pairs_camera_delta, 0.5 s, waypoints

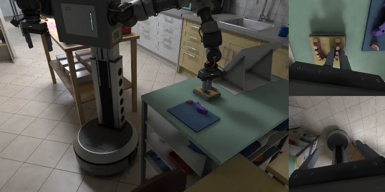R -512 -241 1008, -2 84 54, -94 -20 27, 110. L 342 -36 1137, -1 84 55, -94 18 -29, 17. Camera 633, 2 -84 -54

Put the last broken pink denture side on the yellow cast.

R: position x=+0 y=+0 z=+0 | L: position x=+1 y=+2 z=+0 rotation rx=+0.0 ry=-0.5 rz=-0.3 grip=+15
